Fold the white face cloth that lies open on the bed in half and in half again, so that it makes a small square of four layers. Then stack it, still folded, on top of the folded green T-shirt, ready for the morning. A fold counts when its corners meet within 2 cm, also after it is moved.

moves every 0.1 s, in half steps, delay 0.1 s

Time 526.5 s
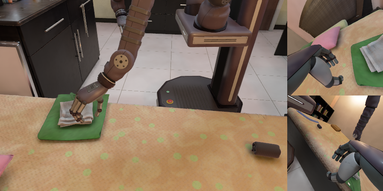C537 R484614534510596472533470410045t515512640i521572641m504572640r488573636l473575621e508513630 L451630399486599494590515540042t515486639i521430640m504430641r488429636l473427621e520513463

L471510543501506497500t500495500i500505500m500505500r500505500l500505500e479512525
L456514562501510497500t500496500i500502500m500505500r500505500l500505500
L442520582501514497500t500496500i500501500m500505500r500505500l500505500
L432524596500516496500t500496500l500503500
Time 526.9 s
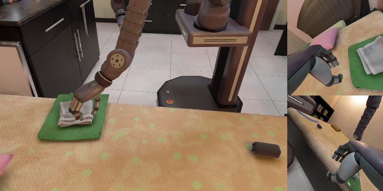C537 R484614534510596472533470410045t515512640i521572641m504572640r488573636l473575621e508513630 L447631405487599495592514538029t515481639i521438640m504436641r488435636l473433621e518514466

L425528605500518496500t500498500i500501500
L422528608502518495500t500492499i500505499m500503499
L422528608503518496500t500497500i500501500m500501500
L427528604503516496500t499500500i500499500m500499500
